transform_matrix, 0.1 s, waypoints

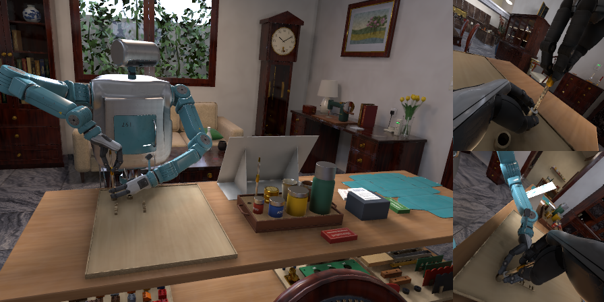R 442 -153 965, 0 -1 -100, 36 93 -1, 4, tips 14 33 124, 24 52 126, 6 52 125. L 443 -149 865, -52 -74 -42, -82 57 0, 9, tips 15 -35 124, 24 -58 125, 6 -60 125. Base. Camera 1660 -302 1391, -85 45 -28, 45 89 6
right matrix: -0.933 0.360 -0.004 0.442 0.360 0.933 -0.007 -0.153 0.001 -0.008 -1.000 0.965; gripper: 0.004; thumb: 0.014 0.033 0.124; index: 0.024 0.052 0.126; middle: 0.006 0.052 0.125
left matrix: -0.241 -0.819 -0.521 0.443 -0.346 0.574 -0.742 -0.149 0.907 0.001 -0.422 0.865; gripper: 0.009; thumb: 0.015 -0.035 0.124; index: 0.024 -0.058 0.125; middle: 0.006 -0.060 0.125
base: 0.000 0.000 0.000

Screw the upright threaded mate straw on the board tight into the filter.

right matrix: -0.824 0.567 -0.004 0.441 0.567 0.824 -0.006 -0.153 0.000 -0.007 -1.000 0.965; gripper: 0.000; thumb: 0.016 0.046 0.120; index: 0.022 0.045 0.123; middle: 0.005 0.046 0.122
left matrix: -0.237 -0.820 -0.521 0.444 -0.343 0.572 -0.745 -0.148 0.909 0.002 -0.417 0.865; gripper: 0.000; thumb: 0.017 -0.055 0.116; index: 0.022 -0.049 0.121; middle: 0.006 -0.051 0.122
